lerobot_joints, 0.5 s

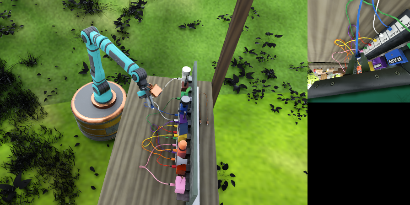R joints 32 -1 100 -9 42 14, 666 -405 1021, 48 -43 -77, 66 75 0, 13. Base. Camera 882 -1327 2198, -13 62 -77, 97 23 2
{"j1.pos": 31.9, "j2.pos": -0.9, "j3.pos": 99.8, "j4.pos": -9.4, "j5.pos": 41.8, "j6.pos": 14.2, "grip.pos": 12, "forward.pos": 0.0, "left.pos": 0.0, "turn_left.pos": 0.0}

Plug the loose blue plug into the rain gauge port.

{"j1.pos": 36.6, "j2.pos": 3.6, "j3.pos": 97.7, "j4.pos": 32.5, "j5.pos": 41.6, "j6.pos": -46.9, "grip.pos": 0, "forward.pos": 0.1, "left.pos": 0.0, "turn_left.pos": 0.0}
